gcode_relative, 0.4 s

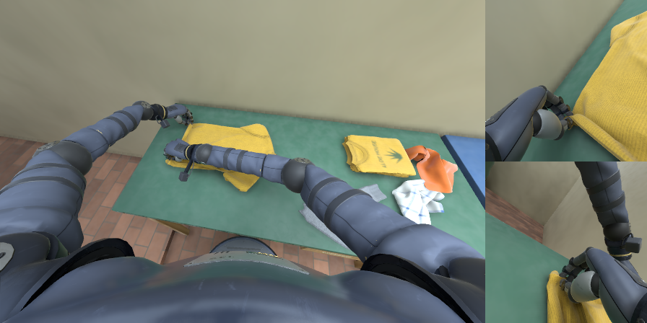R 482 322 825, 17 44 -88, 32 82 47, 0, tips 15 45 121, 21 58 125, 4 55 124, -13 51 122, -28 54 109. L 695 304 823, 19 -16 -97, -74 62 -25, 0, tips 16 -46 122, 22 -57 126, 4 -55 124, -12 -50 122, -28 -53 110. Base. Head 3 58. Camera 119 4 1409, 53 3 -85, 5 -100 0

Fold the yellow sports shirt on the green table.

T1 G91 G1 X0.1 Y1.1 Z3.2 A0.0 B0.0 C0.0 S22.6
T1 M100 (thumb) -2.2 -32.6 7.6
T1 M100 (index) 0.6 22.6 4.1
T1 M100 (middle) 0.0 17.9 3.2
T1 M100 (ring) 1.0 11.5 -1.3
T1 M100 (little) -0.1 11.9 0.0
T2 G91 G1 X0.1 Y1.9 Z0.6 A0.0 B0.0 C0.0 S21.1
T2 M100 (thumb) -2.1 34.3 7.1
T2 M100 (index) 0.7 -23.1 2.6
T2 M100 (middle) -0.6 -17.5 2.6
T2 M100 (ring) 0.0 -15.5 -0.1
T2 M100 (little) -0.1 -14.7 0.0
